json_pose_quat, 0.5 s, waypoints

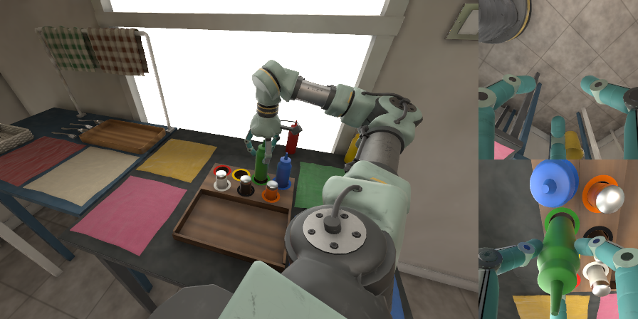R 307 -541 145, 3 -5 -100, 30 95 -4, 40, tips 0 -27 146, 25 14 146, -24 14 146. L 419 300 199, 0 0 -100, 0 100 0, 58, tips 0 37 146, 32 -19 147, -32 -19 147. Base. Head -55 38. Camera 74 -72 529, 45 -65 -62, -82 -57 0
{"right": {"position": [0.307, -0.541, 0.145], "rotation": [0.018, 0.152, 0.988, -0.021], "gripper": 0.040, "thumb": [0.000, -0.027, 0.146], "index": [0.025, 0.014, 0.146], "middle": [-0.024, 0.014, 0.146]}, "left": {"position": [0.419, 0.300, 0.199], "rotation": [0.001, 0.002, -1.000, -0.002], "gripper": 0.058, "thumb": [0.000, 0.037, 0.146], "index": [0.032, -0.019, 0.147], "middle": [-0.032, -0.019, 0.147]}, "base": [0.000, 0.000, 0.000], "head": [-0.959, 0.662]}

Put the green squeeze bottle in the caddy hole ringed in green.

{"right": {"position": [0.306, -0.540, 0.137], "gripper": 0.025, "thumb": [0.000, -0.017, 0.143], "index": [0.013, 0.005, 0.141], "middle": [-0.011, 0.006, 0.140]}, "left": {"index": [0.032, -0.019, 0.146]}}
